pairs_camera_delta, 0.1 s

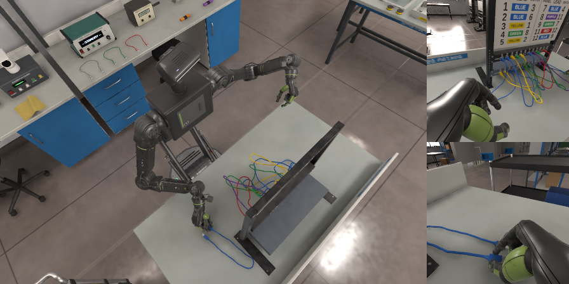R -19 441 1230, 57 68 47, -55 73 -39, 2, tips 15 35 124, 16 59 125, 7 45 63, -10 43 55, -22 42 50. L 364 -213 1292, -50 69 52, -54 -72 44, 15, tips 15 -26 124, 15 -67 125, 6 -44 74, -10 -40 66, -21 -39 59. Base. Camera 1322, -6 -49 -87

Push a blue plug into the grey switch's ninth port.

R: position x=-31 y=-12 z=+6 rotation rx=-0.6 ry=-4.7 rz=-8.2 grip=-2 thumb thumb_x=+2 thumb_y=+16 thumb_z=-6 index index_x=+2 index_y=-16 index_z=-6 middle middle_x=+0 middle_y=+0 middle_z=+0 ring ring_x=+0 ring_y=+0 ring_z=+0 little little_x=+0 little_y=+0 little_z=+0 | L: position x=+0 y=+0 z=+0 grip=-1 thumb thumb_x=+0 thumb_y=+0 thumb_z=+0 index index_x=+0 index_y=+0 index_z=+0 middle middle_x=+0 middle_y=+0 middle_z=+0 little little_x=-1 little_y=+0 little_z=+0 | base forward=+0 left=+0 turn_left=+0.0
